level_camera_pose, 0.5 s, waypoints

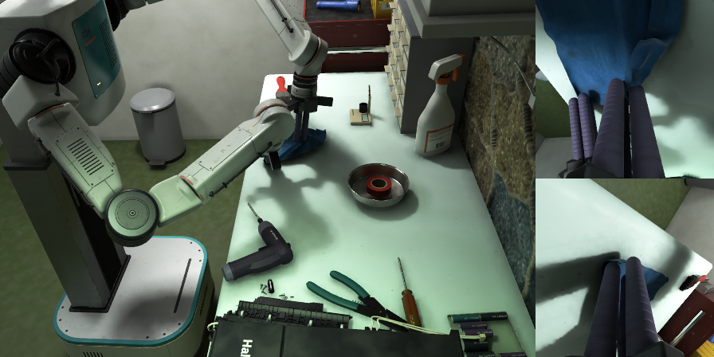R -59 788 1135, -12 80 58, -93 -29 20, 10. L 33 750 1164, -13 99 -8, 98 12 -13, 9. Camera 808, -4 61 79, 100 7 0
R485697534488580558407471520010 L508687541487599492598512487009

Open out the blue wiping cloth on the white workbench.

L514692537478597487593525527005
